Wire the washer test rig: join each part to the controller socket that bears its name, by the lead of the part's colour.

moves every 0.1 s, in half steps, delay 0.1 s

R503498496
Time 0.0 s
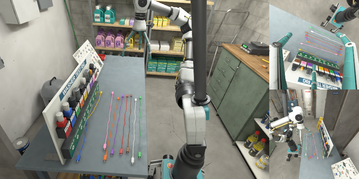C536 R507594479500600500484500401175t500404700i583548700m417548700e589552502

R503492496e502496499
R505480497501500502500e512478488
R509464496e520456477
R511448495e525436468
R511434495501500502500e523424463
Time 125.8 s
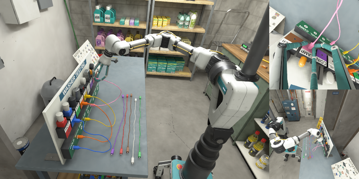C536 R439644476458591497506500400016t500467697i507503699m497501699e556579512

R501494502m497496497
R506480499m497496496
R516464497m498497496
R536450497501508502500
R557450500501516502500m501499500
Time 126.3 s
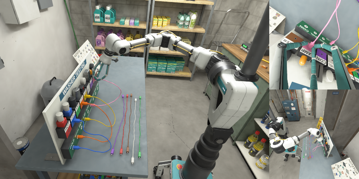C536 R441642476458591497506500400017t500467697i505503699m495498695e556578513

R574470503501530502500t500497501m502503503
R582492506501540502500t500495502m503503503
R585512507502548504500t500495501e543504531
R584524510502552504500t500497501e542508529
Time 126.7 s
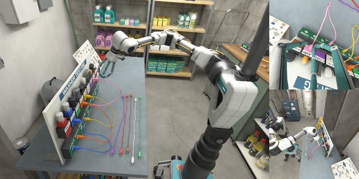C536 R451638478457590505490500401019t500463699i505503699m495500698e563577517

R584532510502552504500e532512522
R579536509502552504500t500499500e529514520
R578542510502552504500t500499500
R576546511502552504500
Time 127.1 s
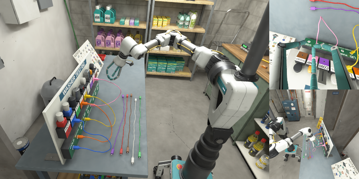C536 R464643481458589517462500407021t500460699i505503699m495501698e569578522

R572548513502554504500
R570548514502554504500
R568552514502554504500
R565554516502552504500
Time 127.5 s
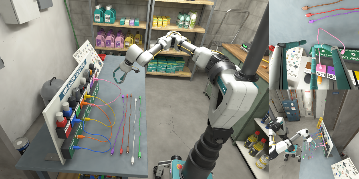C536 R476651484463588530437500422021t500460699i505503699m495501698e571581523

R562558520502552504500
R558560521502552504500e501526502
R552564522502554504500e495526498
R544568524503554505500e492528497
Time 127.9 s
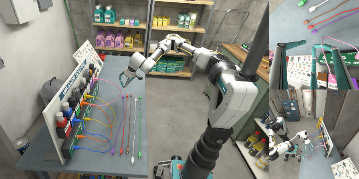C536 R486661488471587540417499444021t500460699i505503699m495501698e571586524

R532574525503552505500
R514576526503552505500
R491574524502552504500
R467568520502550504500
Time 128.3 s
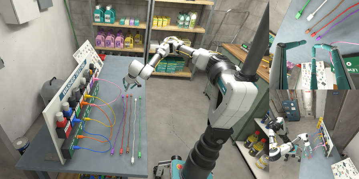C536 R491672493482586547405496470021t500460699i505503699m495501698e569590522

R449556508502540504500
R441542501501528502500
R454522497501516502500
R474510497
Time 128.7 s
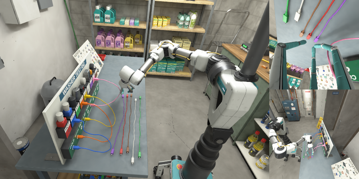C536 R484682495492586551401496491021t500460699i505503699m495501698e560596516

hold
hold
hold
hold
R501510497t500503500i499500501m501502501e499500498
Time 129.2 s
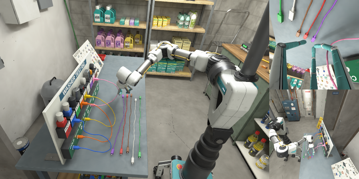C536 R482683495492586551400495493021t500460699i505503699m495501698e557597514

R501524497t500505500i497499501m503501501
R499536498500502500500t500505500i496498500m503500501
R501542497t500505500i494497499m504499500
R501540497t500505500i494496499m506498500
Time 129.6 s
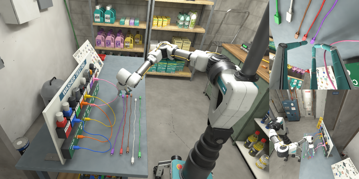C536 R482687495493586551400495493018t500465699i505503700m495501700e556598513

R501532497t500505500i494497499
R501520497t500505500
R501510497t500505500
R501504497t500505500
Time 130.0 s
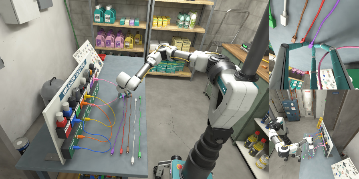C536 R482692495493586551400495494012t500472699i505501701m496500701e556601512

Rt500505500
Rt500504499i490496496m511497496
R502500499t500514496i478488489m524489488
Rt500523491i467482480m536482479
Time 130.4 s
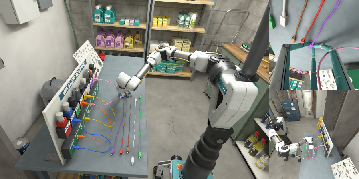C536 R482692495493586551400495494009t500476699i503501701m495500701e555601512

Rt500526490i463480477m540480476
Rt500522493i467483481m536483480
Rt500516496i473486486m530486485
R504496498t500519494i469483482m534483481
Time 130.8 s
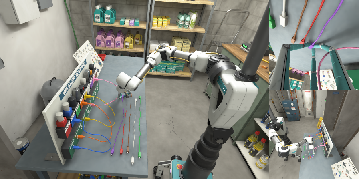C536 R482692495493586551400495494006t500479698i502500700m496499701e555601512

R512486501500498500500t500526491i461479476m541479475
R524472504500492500500t500527490i460479475m542479473
R537454509501480502500m543479473
R549442515500468500500
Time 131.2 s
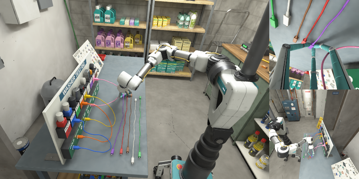C536 R483690495492586551400495491005t500479697i502500700m496499701e557600513

R555436523502458499500i460478475e587462563
R557432527502452499500e598462563
R556430529502450499500e605464559
R555430532501450497500
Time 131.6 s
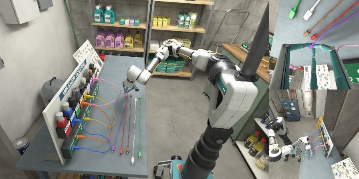C536 R490682499482585549404495473005t500479697i502500700m496499701e569595522

R552430535501450497500
R551430538502450499500
R549430539502450499500
R548430542502450499500
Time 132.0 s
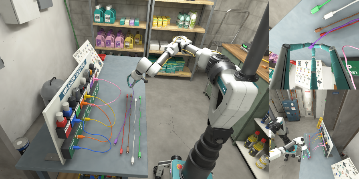C536 R498670505468585541417496444005t500479697i502500700m496499701e588591531

R546430542504450498500
R543430546504450498500
R543430546502448499500
R542430547502448499500
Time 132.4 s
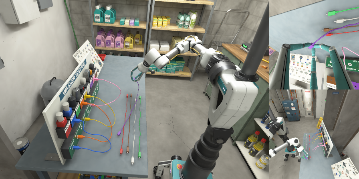C536 R504661511460585533433497426005t500479697i502500700m496499701e610590535

R542430549502448499500
R542430549502450499500
R542432549502450499500
R544432548502450499500e593522481
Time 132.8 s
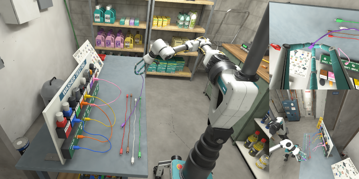C536 R511649519452585520459498409005t500479697i502500700m496499701e630591535

R548434546502448499500e579526481
R552436544502450499500
R556438540502454499500
R554442530502460499500
